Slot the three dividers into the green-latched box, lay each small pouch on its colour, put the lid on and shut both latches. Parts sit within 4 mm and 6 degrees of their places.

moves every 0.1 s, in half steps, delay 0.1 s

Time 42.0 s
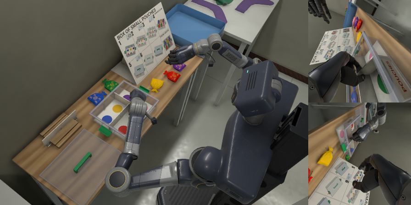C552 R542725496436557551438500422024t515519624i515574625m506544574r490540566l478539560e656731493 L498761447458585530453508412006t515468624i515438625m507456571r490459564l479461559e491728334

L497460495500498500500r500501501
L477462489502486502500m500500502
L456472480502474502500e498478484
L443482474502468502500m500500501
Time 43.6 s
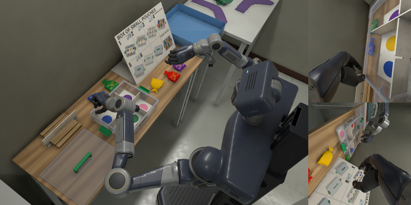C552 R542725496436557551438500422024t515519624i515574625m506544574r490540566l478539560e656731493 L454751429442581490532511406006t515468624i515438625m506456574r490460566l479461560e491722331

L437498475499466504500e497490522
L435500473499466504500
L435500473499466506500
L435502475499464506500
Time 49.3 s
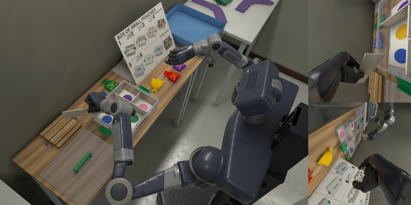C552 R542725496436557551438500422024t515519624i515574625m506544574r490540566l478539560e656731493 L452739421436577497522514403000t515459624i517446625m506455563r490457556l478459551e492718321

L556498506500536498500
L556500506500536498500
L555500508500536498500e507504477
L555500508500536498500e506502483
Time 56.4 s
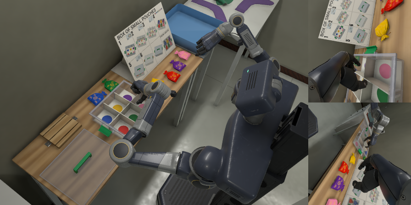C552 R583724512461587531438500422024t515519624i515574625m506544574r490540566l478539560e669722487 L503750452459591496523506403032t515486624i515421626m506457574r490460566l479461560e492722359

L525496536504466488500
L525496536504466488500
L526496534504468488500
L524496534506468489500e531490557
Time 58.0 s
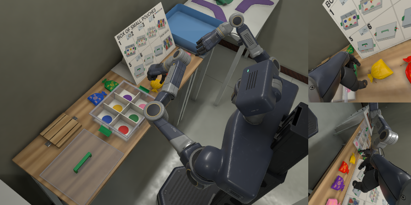C552 R583724512461587531438500422024t515519624i515574625m506544574r490540566l478539560e669722487 L526752483499600497595500469032t515486624i515421626m506457574r490460566l479461560e523719403

L507544505504490499500
L504538501
L500524498
hold
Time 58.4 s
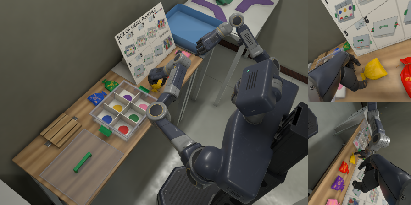C552 R583724512461587531438500422024t515519624i515574625m506544574r490540566l478539560e669722487 L527761485501600500597499475032t515486624i515421626m506457574r490460566l479461560e526722404

hold
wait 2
L501510496
L501522496
L501526496
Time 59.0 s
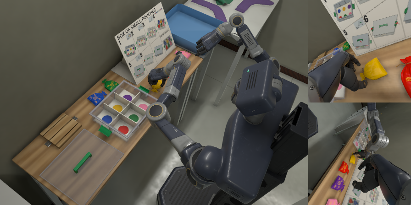C552 R583724512461587531438500422024t515519624i515574625m506544574r490540566l478539560e669722487 L527762484501600500597499475032t515486624i515421626m506457574r490460566l479461560e526724404

L501524496
L501522496
L500518498
L500510498
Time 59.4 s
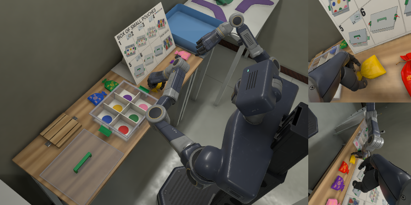C552 R583724512461587531438500422024t515519624i515574625m506544574r490540566l478539560e669722487 L527768484501600500597499475032t515486624i515421626m506457574r490460566l479461560e526727404

hold
hold
Lt500495500i500504500
Lt500494500i500505500
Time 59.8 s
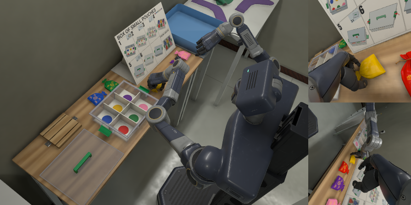C552 R583724512461587531438500422024t515519624i515574625m506544574r490540566l478539560e669722487 L527769484500600500597500475032t515486624i515421626m506457574r490460566l479461560e526728403

Li500505500
Lt500496500i500505500
Lt500496500i500506500
hold
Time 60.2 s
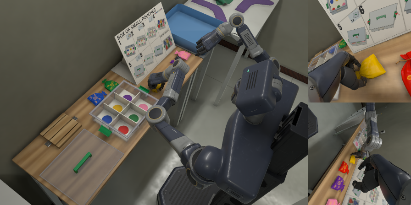C552 R583724512461587531438500422024t515519624i515574625m506544574r490540566l478539560e669722487 L527769484500600500597500475025t515481624i515425626m506457574r490460566l479461560e526728403

Lt500496500i500506500
Lt500496500i500507500
Lt500496500i500507500
Lt499495500i500508499
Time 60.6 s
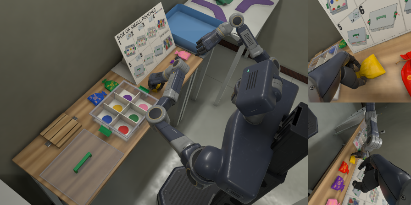C552 R583724512461587531438500422024t515519624i515574625m506544574r490540566l478539560e669722487 L527769484500600500597500475019t515477625i515430626m506457574r490460566l479461560e526728403

Lt500495500i501509499
Lt500495500
Lt500494500i501507500
Lt500494500i501506500
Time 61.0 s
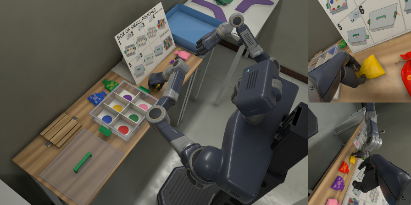C552 R583724512461587531438500422024t515519624i515574625m506544574r490540566l478539560e669722487 L527769484500600500597500475012t515473625i515437626m506457574r490460566l479461560e526728403

Lt500494500i501507500
Lt500493499i501509499
Lt500493499i501509499
Lt500493499i501509498
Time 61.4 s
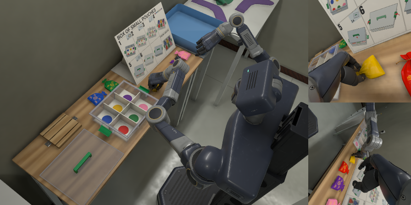C552 R583724512461587531438500422024t515519624i515574625m506544574r490540566l478539560e669722487 L527769484500600500597500475004t515468625i516442627m506457574r490460566l479461560e526728403

Lt500494499i501509498
Lt500494499i501508498
Lt500498499
Lt500495499r500500499
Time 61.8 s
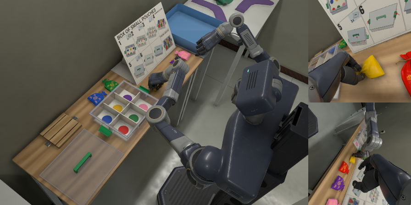C552 R583724512461587531438500422024t515519624i515574625m506544574r490540566l478539560e669722487 L527769484501600500597499474000t515465625i516446626m506457574r490460566l479461560e526728403

Lt500494498m500500498r500500498l500499498
Lm500500497r500500497
Lm500500497r500500497l501500498
Lm500500497l500500498
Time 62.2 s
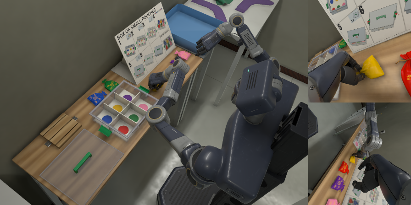C552 R583724512461587531438500422024t515519624i515574625m506544574r490540566l478539560e669722487 L527769484501600500597499474000t515465625i516447626m506457572r490460564l479461558e526728403

Lr500499498
hold
hold
hold
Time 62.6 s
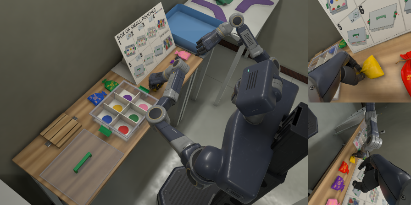C552 R583724512461587531438500422024t515519624i515574625m506544574r490540566l478539560e669722487 L527769484501600500597499474000t515465624i516447626m506457570r490459562l478461556e526728403

hold
hold
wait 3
L500486498
L500472498
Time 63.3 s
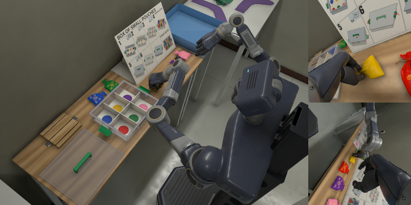C552 R583724512461587531438500422024t515519624i515574625m506544574r490540566l478539560e669722487 L527769484501600500597499474000t515465624i516447626m506457570r490459562l478461556e526728403

L500454502
L500438502e503464506
L492426497e497456504
L484420488500502500500e490460499
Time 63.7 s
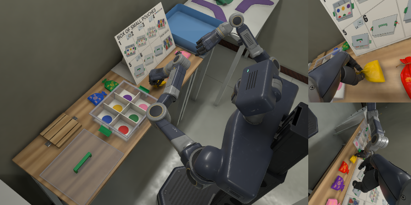C552 R583724512461587531438500422024t515519624i515574625m506544574r490540566l478539560e669722487 L527760485501600500597499474000t515465624i516447626m506457570r490459562l478461556e526723405

R501498496 L467428475500504500500e474466486
L456444466500508502500t501495499
L458462466498520502500
L467474473496532501500
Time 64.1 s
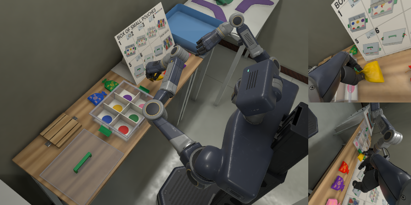C552 R583724512461587531438500422024t515519624i515574625m506544574r490540566l478539560e669722487 L520745481500600500596500471000t515464624i516447626m506457570r490459562l478461556e521715401

L471478478495536503500
L471480476495536503500
L471482476497536504500
L471484476497536504500
